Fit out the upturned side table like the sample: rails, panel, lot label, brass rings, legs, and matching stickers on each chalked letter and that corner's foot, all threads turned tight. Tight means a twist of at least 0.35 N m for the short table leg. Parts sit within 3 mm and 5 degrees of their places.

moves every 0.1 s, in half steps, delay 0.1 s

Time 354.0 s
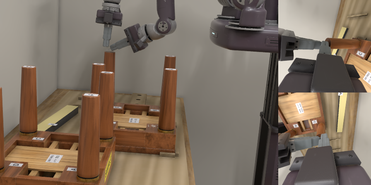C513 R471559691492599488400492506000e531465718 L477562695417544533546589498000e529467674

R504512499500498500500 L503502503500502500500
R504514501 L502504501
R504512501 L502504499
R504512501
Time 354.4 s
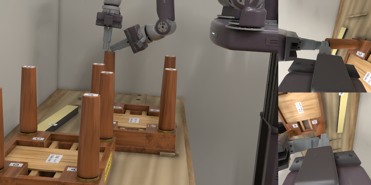C513 R471562691492599488400493505000e530466717 L477563695417545534546589497000e529468674

R502510499 L504500501500500500510
R502510499 L502498501500500500507
L504500501
hold
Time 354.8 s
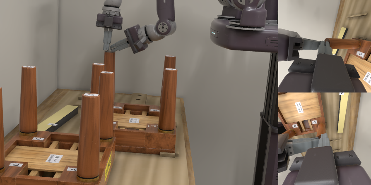C513 R472563691492599489400492505000e530467717 L477563695417544534546589497004e528468674

hold
hold
R502508499
L506498500
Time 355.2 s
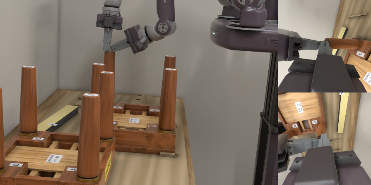C513 R472563691492599489400493505000e530467717 L477563695417544534546589497003e528468674

L513498501
R502510499 L521498501
L520496499
R502508499 L520492499
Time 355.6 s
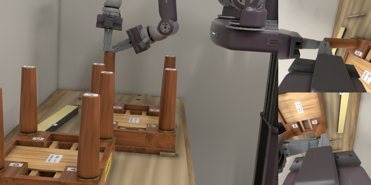C513 R472564691492599489400493505000e530468717 L480563695417544534546589497004e529468675

R500508500 L522492496506498498504
L521500484527482491500
L517510469550464485503
R500500500 L505522455561456480500
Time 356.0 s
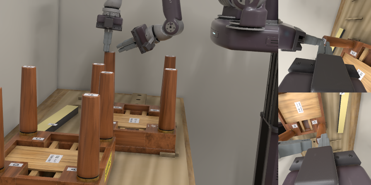C513 R472564691492599489400493505000e530468717 L484562693416544532550586512008e530467675

R500492500 L492534446563454479500
R500482500 L481544443563452479500
R502474501 L473548445563450481504
R506478500 L464552450562450484500
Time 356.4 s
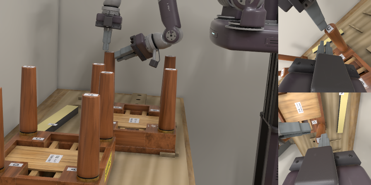C513 R471562691492599488400493505000e530467717 L481570682413544523548560564012e525475672

L455556454562452484500
L445560457562452484500
L440564460564452485500
L434564464564450485500
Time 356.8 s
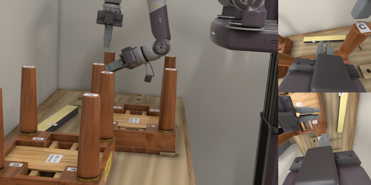C513 R472560691492599488400492505000e531465718 L470583672413547513524519595012e520485666

R508498500 L433564466564452485503
R538492488501502504500 L434560468564452485500
R572488475503502510500 L435560468564452485500
R593494467503502512500 L439558466564452485500
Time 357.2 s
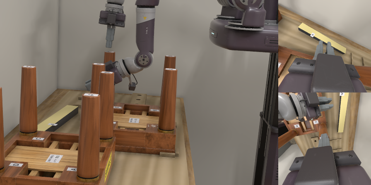C513 R476560689490599489401490506000e533463717 L456596665415552505489472595015e516496661

R599506467502502508500 L443558464562452485500
R596518470500500506500 L447558462562452485500
R592524473498500507500 L449560464562450484500
R591530476495500505500 L456562468562450484500
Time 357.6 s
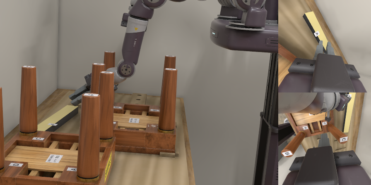C513 R496562683483598489402483507000e543453712 L444609657420560501455438564015e514508655

R589532478495500503500 L468558471560452484500
R578528481495498503500 L483540482545464490500
R566522483494498502500 L492522494526478495500
R558518487494498502500 L496514499515486496500
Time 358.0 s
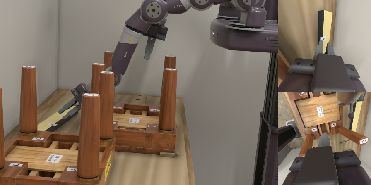C513 R512568678479597486402480507000e549451706 L437620652425567501435427522015e515520650

R565520487491498498500e508502475 L498512501512490497500e500514500
R582524480489496497500 L499510502e499516498
R598528480487494491500 L501508502e500514500
R608532492486494485500 L504506501e500510500
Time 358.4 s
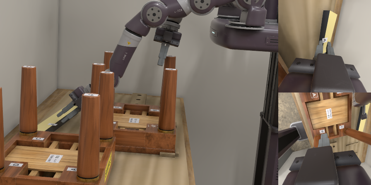C513 R526573674481596479402482506000e552451701 L437623652427568501433427513015e515524650

R594528504486496485500 L502498501e502506499
R570524513486498487500 L505504503
R541516514491498490500 L501500502
R519508509
